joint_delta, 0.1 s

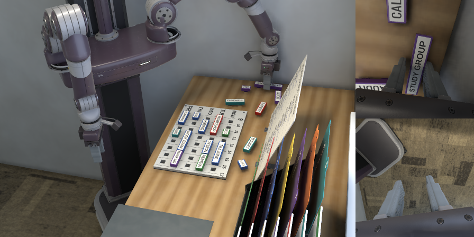R joints 0 52 6 134 0 -12 116, 317 -187 78, 0 0 -100, 90 -43 0, 42. L joints 77 48 54 50 0 28 -32, 153 602 11, 0 0 -100, -71 71 0, 33. Torso joints 809. Base. Camera 1584 -374 1106, -75 29 -59, 41 91 -8

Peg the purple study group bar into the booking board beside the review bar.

L500500500500499500500472 B500500500
